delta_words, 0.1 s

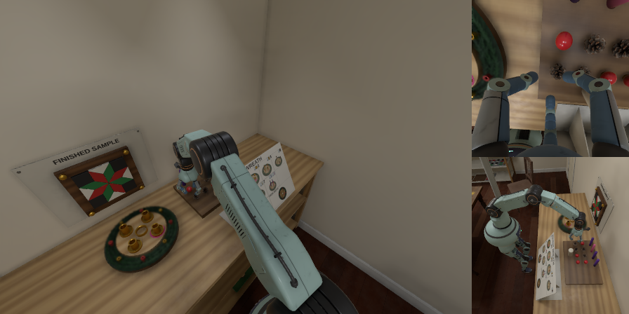R -222 677 626, -1 100 -1, 93 1 37, 47, tips 0 -31 147, 27 16 147, -27 16 146. Base. Camera 782, 0 60 80, 100 0 0

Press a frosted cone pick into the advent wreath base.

R right 10 down 14 away 7 tipaway 0 open 1i500500500m500500500 B500500500
